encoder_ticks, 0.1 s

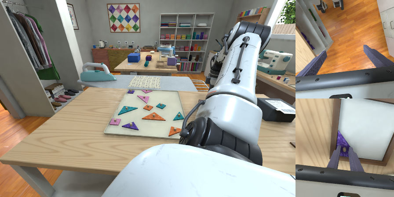R joints 20 124 -99 55 -13 67 90, -10 -794 36, 0 0 -100, -1 100 0, 27. L joints 146 8 -140 44 151 -111 21, 492 182 363, 0 0 -100, 0 100 0, 128. Torso joints 401. Base. Head -68 30. Camera 104 -84 418, 32 -80 -50, -93 -37 0
2277,3454,921,2679,1895,2816,3070,27,3715,2143,461,2546,3768,785,2292,128,401,0,0,2048,1274,2389

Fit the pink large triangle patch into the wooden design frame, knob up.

2262,3470,943,2674,1892,2838,3065,27,3714,2142,461,2545,3768,785,2292,128,401,0,0,2048,1275,2389
